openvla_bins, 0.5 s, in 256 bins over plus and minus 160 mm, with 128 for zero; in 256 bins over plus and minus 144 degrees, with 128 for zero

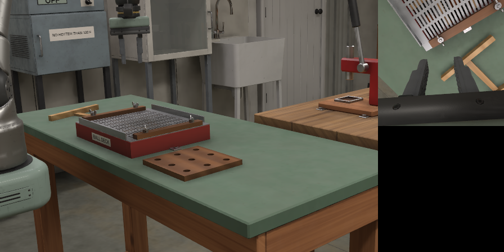R -166 -193 1538, 5 97 24, -98 9 -18, 36. Base. Camera 369, -5 -97 -24

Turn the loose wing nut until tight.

done
